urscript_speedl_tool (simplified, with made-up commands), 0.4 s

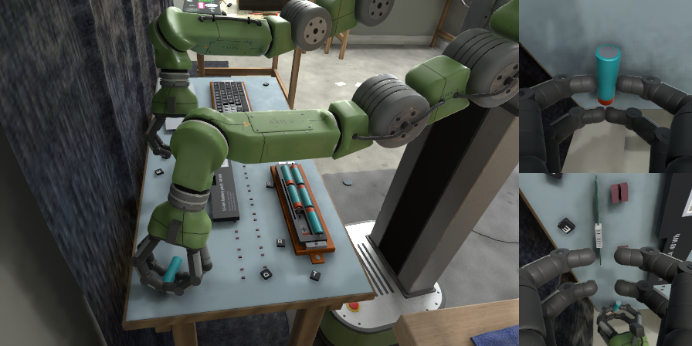R -150 463 604, 2 93 -37, 100 -1 3, 16, tips 19 -16 130, 18 16 131, -18 17 131, -18 -17 131. L -121 511 320, -23 90 -38, 97 17 -19, 15, tips 19 16 131, 18 -15 130, -18 -6 131, -18 7 131. Base. Camera 522, 4 63 77, 100 -7 0

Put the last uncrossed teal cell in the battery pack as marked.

right: speedl(in_tool([0.007, -0.013, 0.011, 0.00, -0.01, -0.01]), a=5)
right: rq_move(222)
right: set_thumb([0.000, 0.000, 0.000])
right: set_index([0.000, 0.000, 0.000])
right: set_middle([0.000, 0.000, 0.000])
right: set_ring([0.000, 0.000, 0.000])
left: speedl(in_tool([0.000, 0.000, 0.000, 0.00, 0.00, 0.00]), a=5)
left: rq_move(255)
left: set_thumb([0.000, -0.007, -0.002])
left: set_index([0.000, 0.016, -0.006])
left: set_middle([0.000, 0.012, -0.004])
left: set_ring([0.000, -0.012, -0.004])
set_base([0.000, 0.000, 0.000])
